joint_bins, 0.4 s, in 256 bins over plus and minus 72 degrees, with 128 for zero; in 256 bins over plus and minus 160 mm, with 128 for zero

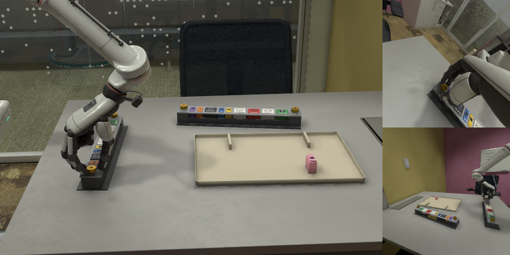R joints 20 35 94 -49 101 125, 478 -246 66, 0 1 -100, -98 -19 -1, 27, tips 21 42 177, 33 90 178, 9 91 178, -14 58 89, -31 56 80. Torso joints 451. Base. Camera 624 -1525 741, 9 91 -41, 99 -11 -2

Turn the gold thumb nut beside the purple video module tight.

119 108 161 109 84 108 51 128 128 128 128 129 128 128 128 128 127 128 130 129 129 129 128 128 128 128
